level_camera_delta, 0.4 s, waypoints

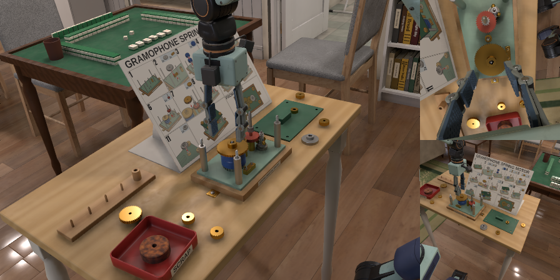R -10 479 811, 0 100 1, 86 0 -50, 57. Camera 611, -5 53 85, 100 10 0

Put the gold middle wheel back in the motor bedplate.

R427486457500448499506
